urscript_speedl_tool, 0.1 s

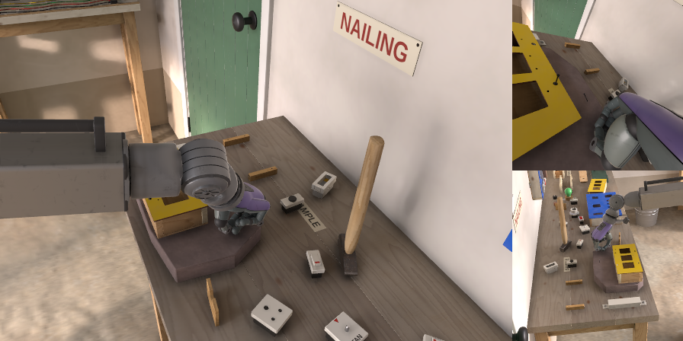R -22 557 536, -11 99 -3, 63 9 77, 0, tips 17 42 102, 21 53 103, 5 42 112, -8 30 73, -17 28 66. Base. Camera 601, 2 62 79, 100 -3 0

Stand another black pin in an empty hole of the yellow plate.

speedl(in_tool([0.000, 0.000, 0.000, 0.00, 0.00, 0.00]), a=5)
rq_move(255)
set_thumb([0.000, 0.000, 0.000])
set_index([0.000, 0.000, 0.000])
set_middle([0.000, 0.000, -0.010])
set_ring([0.000, 0.000, 0.000])
set_little([0.000, 0.000, 0.000])
set_base([0.000, 0.000, 0.00])
